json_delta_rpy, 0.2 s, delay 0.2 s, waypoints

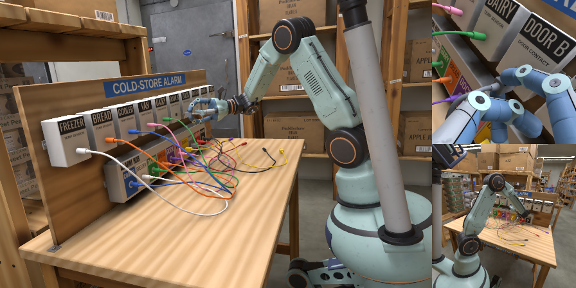R 528 -60 214, 71 70 -3, 70 -71 1, 19, tips 0 28 102, 12 -2 141, -13 -1 141. Base. Camera 43 893 371, 37 -89 -26, -93 -36 -8

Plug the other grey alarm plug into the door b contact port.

{"arm": {"position": {"x": 13.6, "y": 17.6, "z": 1.6}, "rotation": {"roll": 0.0, "pitch": -0.1, "yaw": 0.4}, "thumb": {"thumb_x": 0.0, "thumb_y": 0.1, "thumb_z": -0.8}, "index": {"index_x": -24.5, "index_y": -1.1, "index_z": -14.7}, "middle": {"middle_x": 24.9, "middle_y": -2.1, "middle_z": -15.0}}, "base": {"forward": -0.5, "left": 0.2, "turn_left": 0.0}}
